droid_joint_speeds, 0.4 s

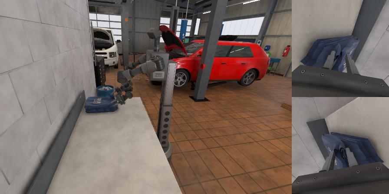R joints 58 30 -131 97 48 -54 -12, 551 -170 97, 84 19 -51, -51 -6 -86, 34. L joints 70 -13 -143 88 -81 -74 138, 517 66 99, 86 -1 -50, 50 6 86, 34. Torso joints 922. Base. Camera 335 1474 805, -12 -91 -40, -99 11 4

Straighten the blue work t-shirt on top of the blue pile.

[-0.14, 0.12, 0.06, 0.08, 0.20, 0.25, -0.26, 0.69, -0.14, 0.22, 0.26, 0.13, -0.10, -0.40, -0.19, 0.69, 0.001, 0.000, 0.000, 0.000]
